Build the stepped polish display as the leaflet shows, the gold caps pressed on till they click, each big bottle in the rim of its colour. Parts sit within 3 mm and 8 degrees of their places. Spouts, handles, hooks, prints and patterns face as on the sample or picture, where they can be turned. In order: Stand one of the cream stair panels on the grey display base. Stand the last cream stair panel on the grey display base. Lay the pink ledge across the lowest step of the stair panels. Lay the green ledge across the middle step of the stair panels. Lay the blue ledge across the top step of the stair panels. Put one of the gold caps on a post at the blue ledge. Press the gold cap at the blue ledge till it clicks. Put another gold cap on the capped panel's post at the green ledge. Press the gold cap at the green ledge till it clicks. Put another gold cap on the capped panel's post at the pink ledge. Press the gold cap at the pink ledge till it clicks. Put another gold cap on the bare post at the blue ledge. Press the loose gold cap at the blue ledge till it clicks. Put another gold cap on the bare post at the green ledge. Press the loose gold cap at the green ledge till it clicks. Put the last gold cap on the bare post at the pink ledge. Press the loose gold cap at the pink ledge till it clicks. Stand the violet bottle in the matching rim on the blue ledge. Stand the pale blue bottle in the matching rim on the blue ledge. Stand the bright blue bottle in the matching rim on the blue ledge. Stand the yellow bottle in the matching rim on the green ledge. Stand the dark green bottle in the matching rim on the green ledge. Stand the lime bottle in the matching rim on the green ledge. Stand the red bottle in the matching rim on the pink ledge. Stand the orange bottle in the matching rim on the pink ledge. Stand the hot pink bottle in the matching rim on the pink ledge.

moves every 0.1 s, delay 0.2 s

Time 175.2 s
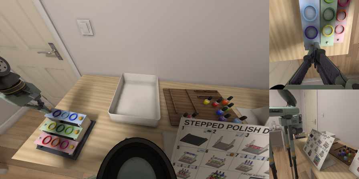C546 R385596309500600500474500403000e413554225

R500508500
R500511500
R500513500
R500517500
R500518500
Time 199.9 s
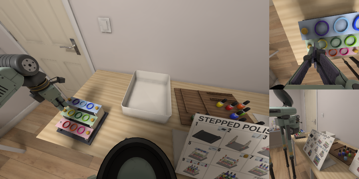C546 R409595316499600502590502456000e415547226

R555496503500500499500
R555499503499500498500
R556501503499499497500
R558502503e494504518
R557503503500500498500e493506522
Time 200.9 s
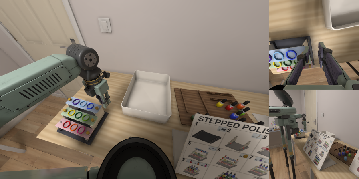C546 R464593318502600501590498457023e414542244

R557502503e503503550
R555502503500500497500e506506554
R557502502499500497500e511502556
R556502503e516505560
R556502503500499498500e522502559
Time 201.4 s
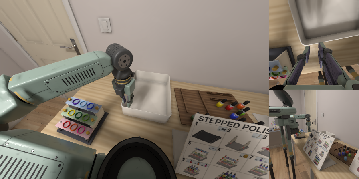C546 R493594319506600500590495457023e417542271

R557502503500499497500e526506559
R556502503e531499553
R556502503500500497500e536502552
R556502503e540504550
R556502503500500497500e543503545
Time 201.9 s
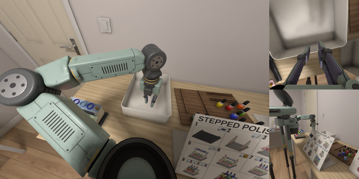C547 R523595320508600499591492458023e433543301

R556502503e545507543
R556501503500499498500e549506539
R556502503499499498500
R556501504500499497500
R555501504e550505523
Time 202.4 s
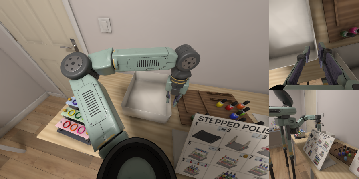C547 R556597322511599498591489459023e459544323

R555501504500500498500e552514523
R557503504500500498500e554511519
R556502504501500498500
R555501503501500498500
R556501503500500498500
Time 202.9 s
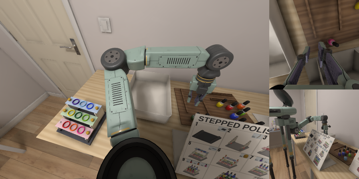C547 R582598323514599497590486460023e487547332

R555502504500499498500
R552502505
R546501504501500498500
R535501503501500498500
R524500503
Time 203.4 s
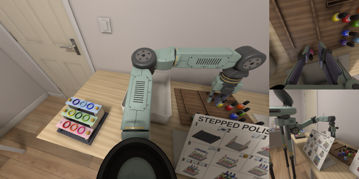C546 R611598324515599497591485460023e514547332

R515500503
R507500502
hold
R500500501
hold
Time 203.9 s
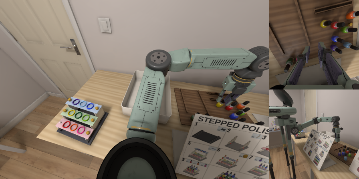C546 R621599325517599498590484460023e521548331

B501501499
B509504490
B523508475
B537513460
B546516450
B548517448
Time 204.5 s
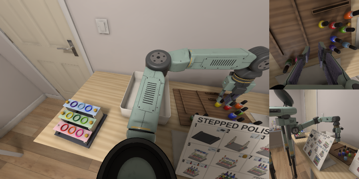C546 R620599325517599498590484460023e520548331

B541515456
B528510470
hold
hold
hold
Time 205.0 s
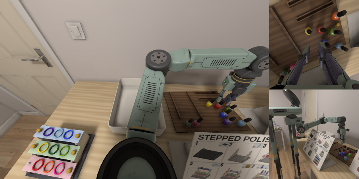C547 R620599324517599497590484460023e520548330

hold
hold
hold
hold
hold
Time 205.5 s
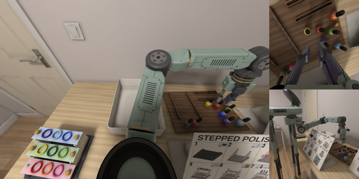C547 R620599325517599498590484460023e520548331

R501500500
R506498501
R513497502
R526495503
R537495504
R546497505500500499500
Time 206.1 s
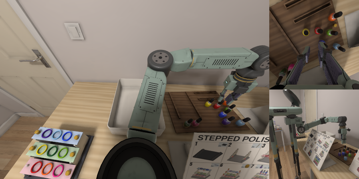C546 R624598325517599498590484460023e526548329

R549502506
R549510506500499498500
R545520505
R535531505
R525538504
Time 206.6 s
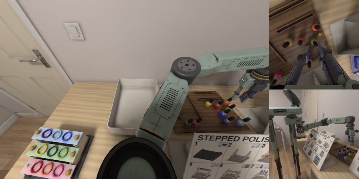C546 R648599328518598496590482461023e551554318

R514537503
R507531501
R502521501
R501513500
R500506500
